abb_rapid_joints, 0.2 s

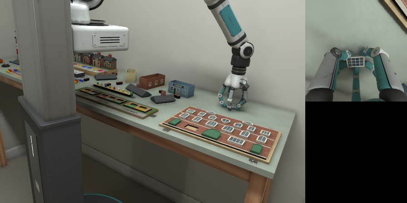R joints 26 66 74 0 40 -115, 628 -270 866, 0 0 -100, 1 100 0, 41, tips 0 -26 147, 28 -9 147, 19 26 147, -16 22 147, -33 -10 147. Torso joints 829. Base. Camera -315 -819 1244, 61 71 -35, 77 -63 6
MoveAbsJ [25.5,66.0,74.2,0.0,39.7,-114.7], vmax, fine, tool0;
g_MoveTo 41.1;
Set_thumb [0.0,-26.5,147.1];
Set_index [28.4,-9.1,147.0];
Set_middle [19.2,25.9,146.5];
Set_ring [-15.9,21.7,146.7];
Set_little [-33.0,-10.5,146.6];
Set_torso [829.2];
Set_base [0.0,0.0,0.0];

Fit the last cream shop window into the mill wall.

MoveAbsJ [25.5,65.9,74.3,0.0,39.7,-114.7], vmax, fine, tool0;
g_MoveTo 36.8;
Set_thumb [0.0,-23.2,146.1];
Set_index [25.2,-8.2,146.0];
Set_middle [17.7,23.6,145.8];
Set_ring [-14.3,19.8,146.5];
Set_little [-30.1,-10.0,146.1];
Set_base [0.0,-0.1,0.0];
